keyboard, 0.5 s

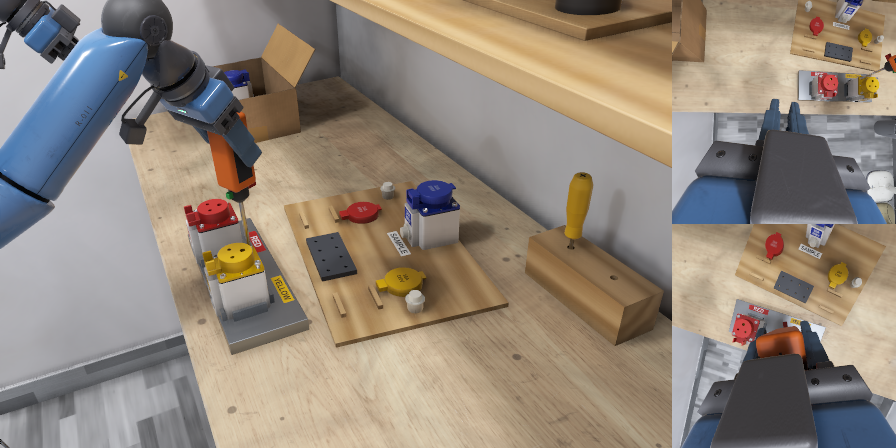R -163 355 767, 31 88 36, 76 0 -65, 46. L -409 307 983, 59 79 15, 25 0 -97, 15. Base. Camera 614, -4 54 84, 100 7 0

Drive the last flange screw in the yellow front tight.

R> d12 r29 s27 e7 x16
